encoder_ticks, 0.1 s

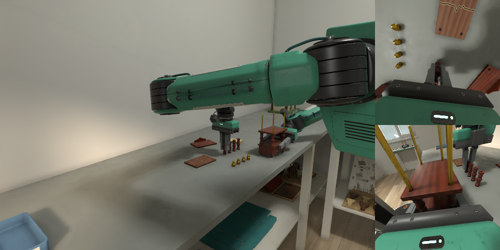R joints 72 51 -107 106 -13 38 -113, 467 -73 44, -17 95 -26, 98 17 1, 72. L joints 81 30 -94 99 81 -83 -11, 573 99 34, 0 0 -100, 98 17 0, 13. Torso joints 553. Base. Camera -189 743 371, 83 -50 -23, -52 -85 -3
2871,2631,832,3250,1905,2478,763,72,2969,2392,975,3171,2964,1108,1927,13,553,0,0,2048

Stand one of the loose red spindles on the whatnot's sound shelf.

2864,2630,835,3246,1909,2482,759,62,2991,2396,992,3184,2986,1083,1932,0,553,0,0,2048
